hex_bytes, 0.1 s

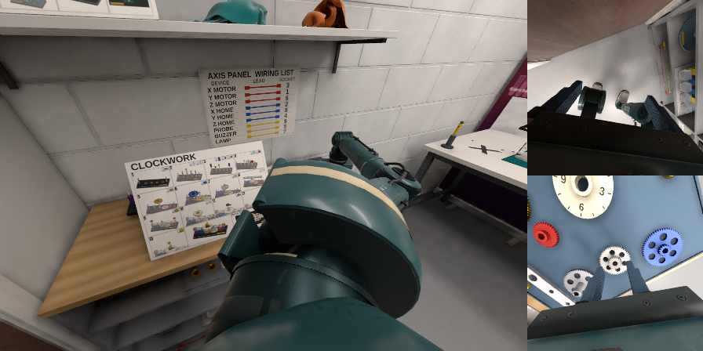R 287 479 623, 0 100 0, 100 0 -1, 39. L -284 647 -115, -8 99 8, 18 -7 98, 110. Base. Head -72 34. Camera 1312, 0 57 82, 100 0 0

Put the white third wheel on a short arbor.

8007FE85C800800800A5C800800800800800800000800800800800800
